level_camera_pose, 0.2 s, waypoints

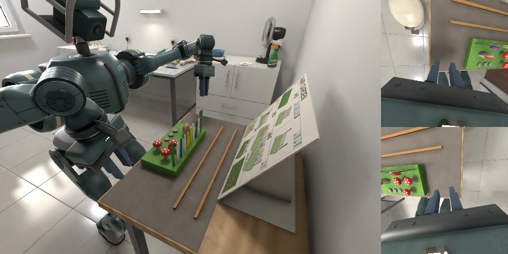R -158 302 295, 18 97 18, -28 22 -93, 24. L 62 302 759, -1 96 -27, -54 -23 -81, 24. Base. Camera 432, 0 54 84, 100 0 0
R461575324518597518472522407024 L516576440499596473446477419024 B500500500

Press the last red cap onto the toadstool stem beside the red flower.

R459575321520596518471524407024
